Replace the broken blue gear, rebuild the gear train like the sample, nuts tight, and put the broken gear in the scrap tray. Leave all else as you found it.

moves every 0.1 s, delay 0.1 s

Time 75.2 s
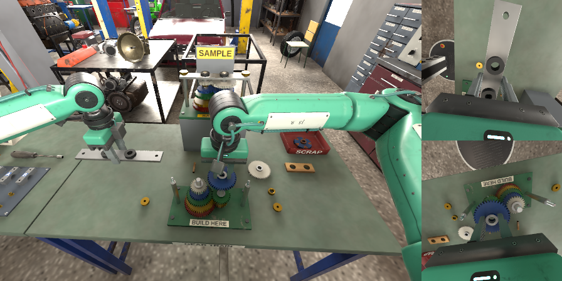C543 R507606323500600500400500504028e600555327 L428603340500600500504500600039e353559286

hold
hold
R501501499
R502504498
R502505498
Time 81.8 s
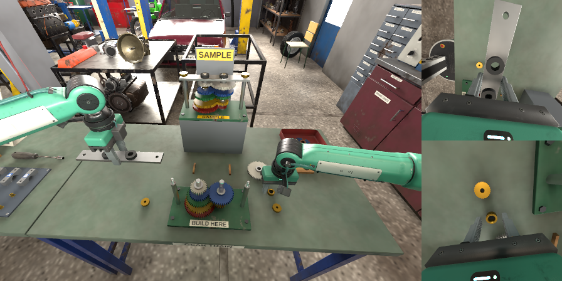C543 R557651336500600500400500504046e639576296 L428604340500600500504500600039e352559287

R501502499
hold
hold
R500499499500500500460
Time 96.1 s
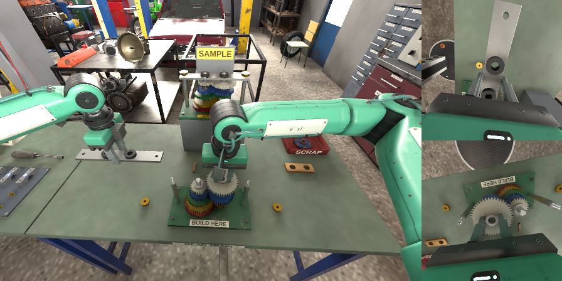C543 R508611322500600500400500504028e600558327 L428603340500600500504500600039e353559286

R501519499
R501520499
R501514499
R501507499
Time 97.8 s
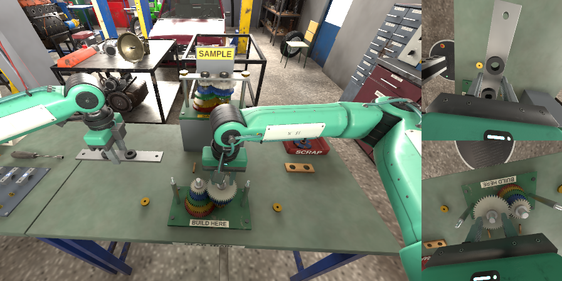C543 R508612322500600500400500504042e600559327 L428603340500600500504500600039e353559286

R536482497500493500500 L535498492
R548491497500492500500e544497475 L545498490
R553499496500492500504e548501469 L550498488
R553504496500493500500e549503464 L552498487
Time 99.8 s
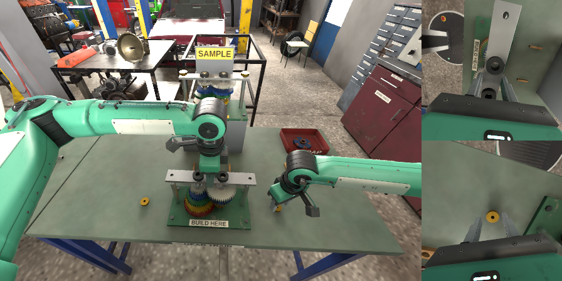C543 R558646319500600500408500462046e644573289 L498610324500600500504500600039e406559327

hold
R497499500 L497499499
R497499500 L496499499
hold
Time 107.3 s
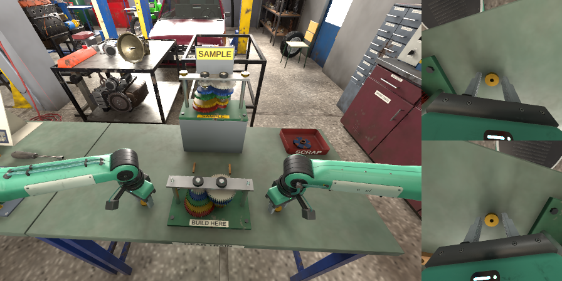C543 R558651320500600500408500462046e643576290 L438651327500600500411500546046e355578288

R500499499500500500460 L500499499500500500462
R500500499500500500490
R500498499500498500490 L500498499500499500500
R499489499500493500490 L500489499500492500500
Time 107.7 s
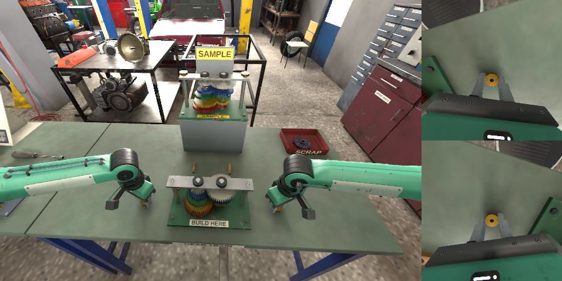C543 R558651319500600499408500462029e643576290 L438651326500600499411500546028e355578288

R498477499500487500500 L501477499501485500500
R495467499500484500500 L505466499501482500500
R492461500500483500500 L508460498500481500500e503485508
R488457500500483500500 L511457499499481500500
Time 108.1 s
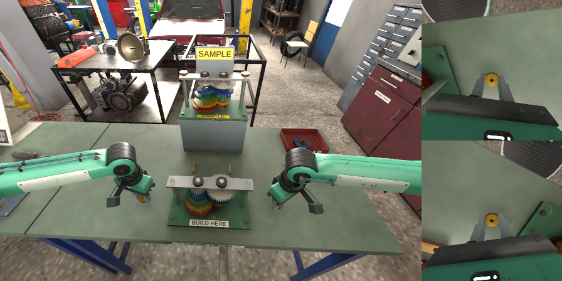C543 R557643320500600500415500447028e644572290 L439642326500600500404500529028e355576288

R485455500500483500500 L513455499499482500500
R484454500500483500500e488481517 L515454498500482500500
R483455500500483500500e487478518 L516454498500481500500
R481456500500484500500 L519456499500481500500
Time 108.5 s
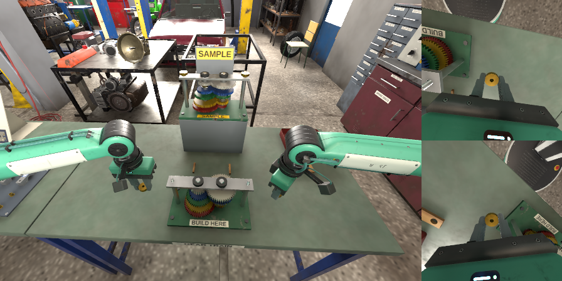C543 R551624320500600500432500427028e641564295 L444623326500600500400500500028e358569293

R478459500500484500500 L522459499500482500500
R471466501500483500500 L529466498500482500500
R465476502500483500500 L535475498500482500500e530485530
R464490502500484500500 L536490499500481500500e530490527
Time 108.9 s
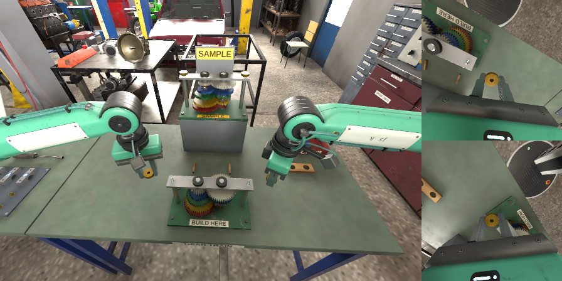C543 R541606321500600500452500412028e632556305 L455606326500600500404500472028e366562303

R468501501500485500500 L532502499500482500500
R479509500500488500500 L522510498500487499500
R489512500501492501500 L512512498500492499500
R495508499 L504508498500496500500
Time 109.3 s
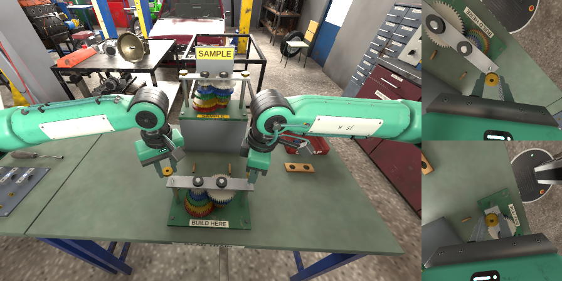C543 R528606322501600499473500404028e620556315 L468605326500600500414500449028e377559312

R499502498500499500500
L500499499
R500499499
hold
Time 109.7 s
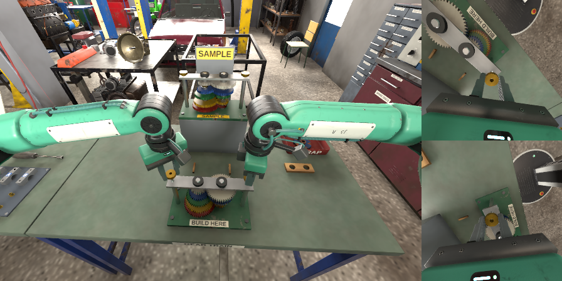C543 R527608322500600500476500403028e619557316 L469607326500600500416499446028e378561313

hold
hold
R501499499
hold
hold
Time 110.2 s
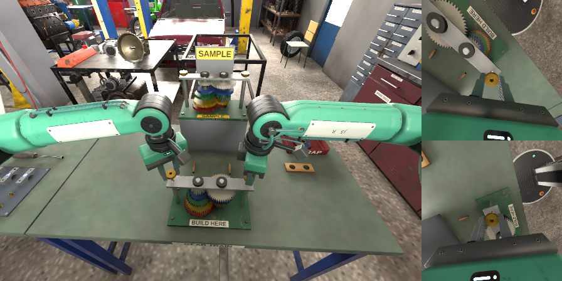C543 R527608322500600500476500403028e620557316 L469607326500600500416499446028e378561313

hold
R500502498 L500502499
R500504499 L499504499
R500505499 L499505499
R499505499 L500505499
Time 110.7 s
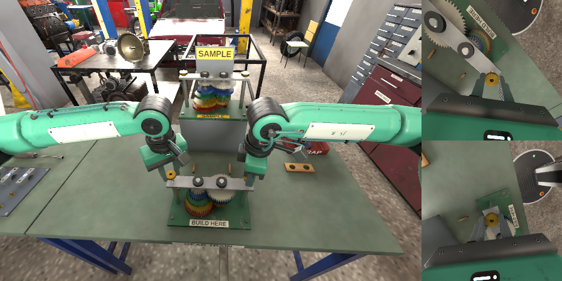C543 R527609322500600499476500403028e620558316 L469609326500600500416499446028e378561313

R500505499 L500505498
R500505499 L500505499
R500505499 L500506499
R500505499 L500505499
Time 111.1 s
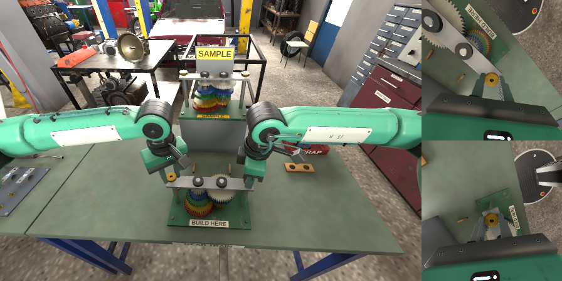C543 R527612322500600500476500403028e620559316 L469611326500600500416499446028e378563313

Re499500500 L500503499
hold
hold
hold
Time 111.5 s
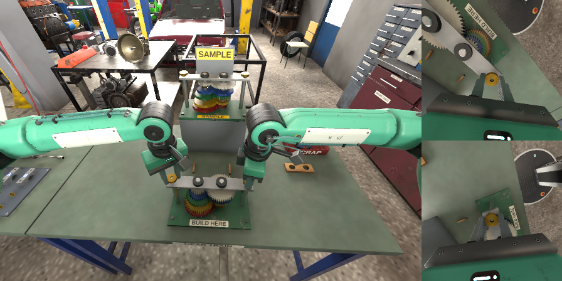C543 R527613322500600500476500403028e620559316 L469613326500600500416500446028e378564313

R499502499500523500500 L500501499500519500500
R499502499500547500500 L500501499500539500500
R499502499500555501500e499500500 L500501499500547500500
R500502499500555501500 L500501499500548500500
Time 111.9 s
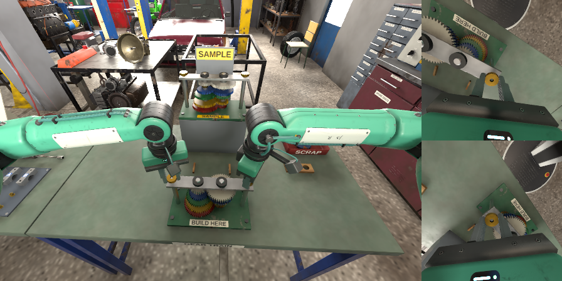C543 R527613322500600500437500422028e619560317 L469613326500600500402500481028e378564313

R500502499500556501500 L500501499500548500500e500500500
R500502500500556501500 L500501499500549500500
R500502500500556501500e499501500 L500501499500549500500
R500502500500556501500 L500501499500548500500
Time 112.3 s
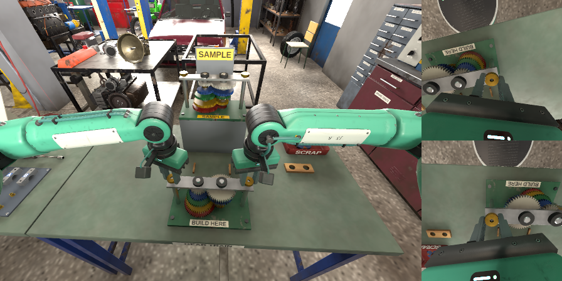C543 R527613322500600500400500494028e620560316 L469613326500600500414500550028e378564313

R500502500500556501500e501500499 L500501499500548500500
R500502500500556501500 L500502499500548500500e500499500
R500502500500556501500 L500502499500549500500
R500502499500556501500 L500502499500548500500
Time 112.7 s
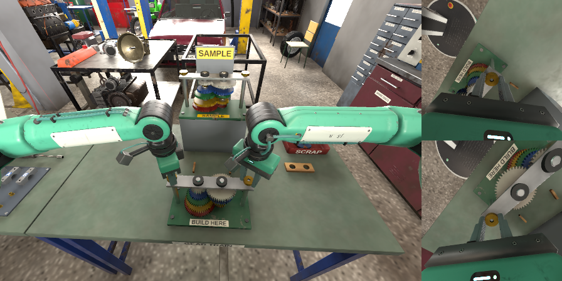C543 R527612322500600499429501570028e620558317 L469612326500600500468500595028e378563313

R500502499500557501500 L500502499500548500500
R500502499500556500500e501499500 L500502499500548501500
R500502499500556500500 L500502499500548501500e501500501
R500502499500556500500 L500502499500548500500
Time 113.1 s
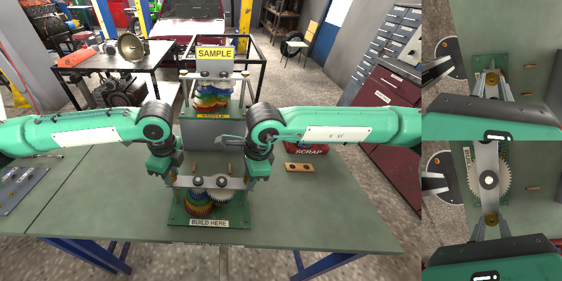C543 R527612322500600499504501600028e620557316 L469612326500600500538500592028e378563313

R500502499500556500500 L500502499500549500500
R500502499500556501500 L500502499500549500500
R500502499500556501500 L500502499500548500500e500501500
R500502499500556500500 L500502499500548500500
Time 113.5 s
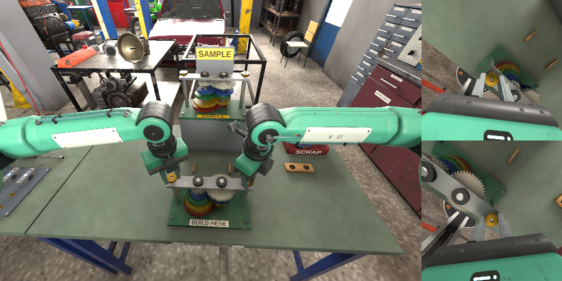C543 R527613322500600500577500564028e620558316 L469613326500600500590500544028e378564313

R500502499500556500500 L500502499500548500500
R500502499500556501500e500499500 L500502499500548500500e499500500
R500502499500556501500 L500502499500549500500
R500502499500556501500 L500502499500548500500
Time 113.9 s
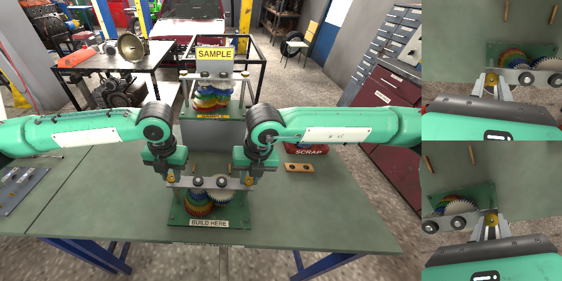C543 R527613322500600500599500485028e620557316 L469613326500600500597500474028e378563313

R500502499500556501500 L500502499500548500500
R500502499500556501500e499501500 L500502499500548500500
R500502499500555501500 L500502499500548500500
R499502499500552501500e499498500 L500502499500545500500
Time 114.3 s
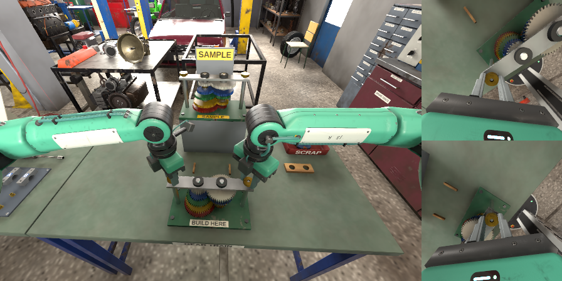C543 R527614322500600500556499417028e620558316 L469614326500600500556500417028e378565313

R499502499500533501500 L500502499500529500500e500501500
hold
hold
R499502499500501500500
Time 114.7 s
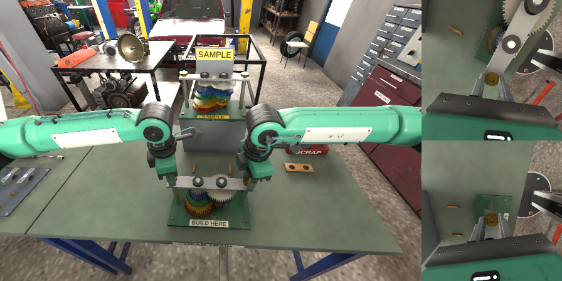C543 R527613322500600500520500402028e620556316 L469613326500600500525500403028e377564313

hold
hold
R499502499500500500512 L500502499500500500512
hold
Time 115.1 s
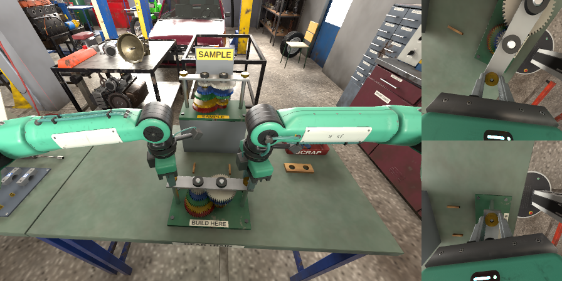C543 R527613322500600500519499402028e619556316 L469613326500600500525500403030e377564313

hold
L500499499
R500499498501496501500 L500498499500497500500
R501499499501477500500 L500499499500477500500
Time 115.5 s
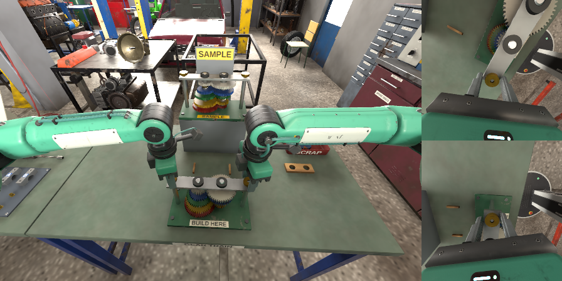C543 R527614322500600499520499402040e619557316 L469614326500600500525500403040e378564313

R501499499500456500500 L500499499500456500500
R500500499500447499500 L500500499500447500500
R500500499500445499500 L500500499500445500500e499498500
R499499499500444500500 L500499499500444500500
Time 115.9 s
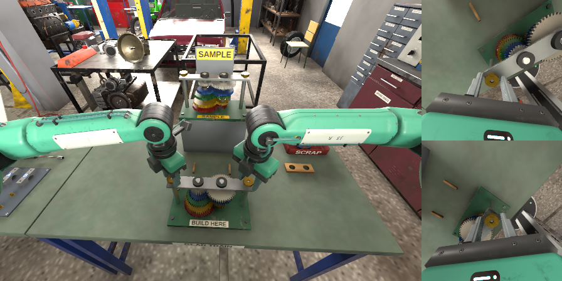C543 R527614322500600500575500434040e620558316 L469614326500600499578500438040e377564313

R500499499500445500500e499500500 L500499498500444500500
R500499499501445500500 L500499498500445500500
R500499499501445500500 L500499499500445500500
R500499499500445499500 L500499499500445500500
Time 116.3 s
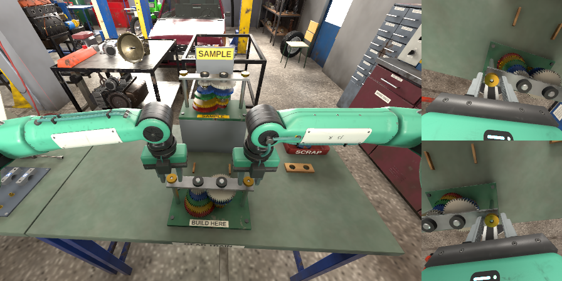C543 R527613322500600500599500511040e620558316 L469613326500600500599500516040e377563313

R500499499500444499500e498501501 L500500499500445500500
R499500499500444500500 L500500499500445500500
R500499499500445500500 L500499499500444500500e502497501
R500499499500445500500e499498500 L500499499500445500500
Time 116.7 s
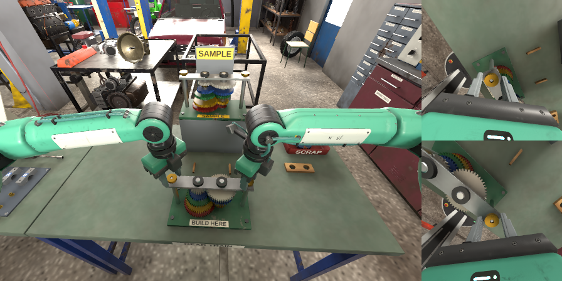C543 R527613322500600500558500581040e620558316 L469613326500600500554500584040e377564313

R500499499500445500500 L500499499500445500500
R500499499500445500500 L500499499500445500500
R500500499500445499500 L500500499499445500500
R500499499501445499500 L500499499500444500500
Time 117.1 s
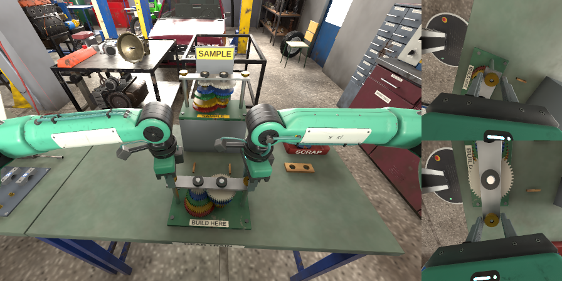C543 R527613322500600499479501598040e620558316 L469613326500600500474500597040e378563313

R500499499500445500500e499501500 L500499499500444500500
R500500499500445500500 L500499498500445500500
R500500499500444500500 L500499499500445500500
R500500498500444499500e500500500 L500500499500445500500
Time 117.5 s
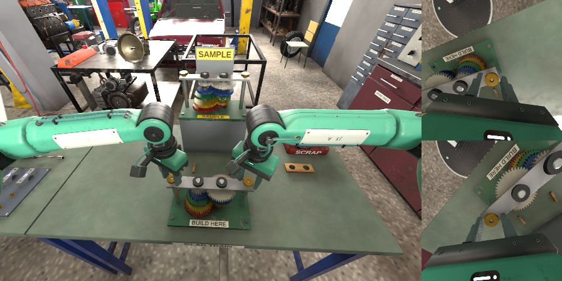C543 R527614322500600500414500550040e620559316 L469613326500600500411500545040e378564313

R500499499500445499500 L500500499500445500500e499499500
R500499499500445500500 L499499499500445500500
R500499499500445500500 L499498499500445500500
R500499499501445499500e498500501 L500499499500444500500
